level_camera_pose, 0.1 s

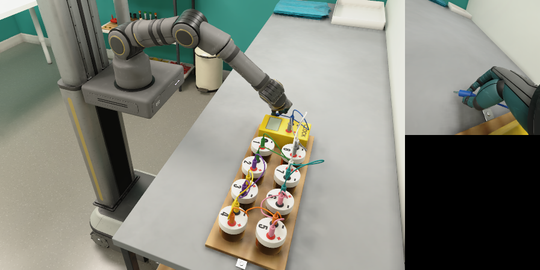R 273 698 972, -15 94 31, 90 0 44, 2, tips 13 28 104, 14 48 106, 6 37 54. Base. Camera 730, -1 63 78, 100 1 0
R568674493485594531590500544002t500500500i500500500m500500500 B500500500

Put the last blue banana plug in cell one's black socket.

R568672493486595529590500544001t501507499i501493498
